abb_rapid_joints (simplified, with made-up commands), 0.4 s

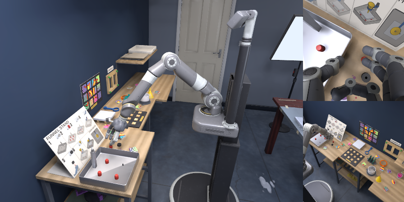R joints -15 44 9 99 -21 11 97, 697 272 98, 41 21 -88, 46 -89 0, 40, tips 0 -33 176, 30 29 178, 0 30 178, -30 -25 119. Torso joints 813. Base. Camera 150 1334 951, 22 -88 -43, -97 -25 1
MoveAbsJ [-15.1,43.9,9.2,99.3,-20.9,11.5,96.9], v10, fine, tool0;
g_MoveTo 40.0;
Set_thumb [0.0,-33.2,176.0];
Set_index [30.3,28.6,178.0];
Set_middle [0.0,30.2,178.2];
Set_ring [-30.3,-25.3,118.8];
Set_torso [813.4];
Set_base [0.0,0.0,0.0];

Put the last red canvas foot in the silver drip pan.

MoveAbsJ [-11.4,47.6,9.2,97.5,-20.1,8.9,95.6], v150, fine, tool0;
g_MoveTo 39.6;
Set_thumb [0.0,-33.7,175.5];
Set_index [30.3,28.9,178.6];
Set_middle [0.0,30.9,177.4];
Set_ring [-30.3,-25.3,119.6];
